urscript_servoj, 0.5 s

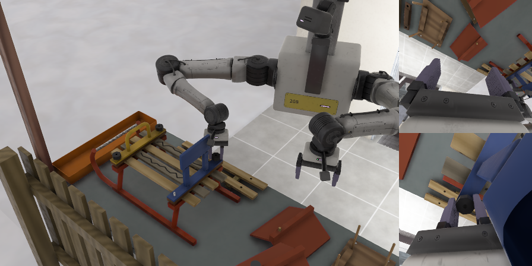R joints 82 82 -96 142 -114 71 -132, 349 -320 211, 27 8 -96, 27 -96 0, 32. L joints 110 16 -95 70 108 -97 55, 599 63 436, 0 0 -100, 0 -100 0, 94. Torso joints 342. Base. Camera 1547 32 1298, -74 -26 -62, -32 95 -2
servoj([1.4363, 1.4341, -1.6773, 2.4870, -1.9823, 1.2454, -2.2995]) # right
rq_move(167) # right
servoj([1.9123, 0.2813, -1.6567, 1.2291, 1.8775, -1.6890, 0.9528]) # left
rq_move(0) # left
set_torso([0.342])
set_base([0.000, 0.000, 0.0000])

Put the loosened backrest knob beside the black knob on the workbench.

servoj([1.4631, 1.4515, -1.6478, 2.4961, -1.9306, 1.2802, -2.3009]) # right
rq_move(192) # right
set_base([0.000, 0.000, -0.0001])
